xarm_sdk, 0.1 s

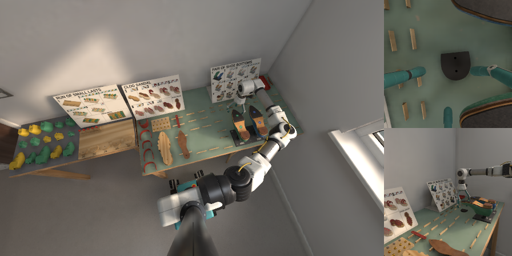R 534 -536 862, 0 -3 -100, -79 61 -2, 83, tips 0 -48 199, 41 24 199, -41 24 199. Base. Camera 53 -29 1880, 39 -11 -91, -29 -96 -1
arm.set_servo_cartesian([534.0, -536.2, 862.0, -179.0, -1.5, -127.5])
arm.set_gripper_position(403)
arm.move_thumb(0.0, -48.0, 199.1)
arm.move_index(41.5, 23.8, 199.4)
arm.move_middle(-41.4, 23.9, 199.4)
base.move(0.0, 0.0, 0.0)

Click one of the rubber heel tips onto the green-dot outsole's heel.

arm.set_servo_cartesian([532.0, -536.4, 856.7, -179.0, -1.5, -127.5])
arm.set_gripper_position(405)
arm.move_thumb(0.0, -47.4, 199.1)
arm.move_index(41.2, 23.9, 199.4)
arm.move_middle(-41.1, 24.0, 199.4)
base.move(-0.1, 0.0, 0.0)
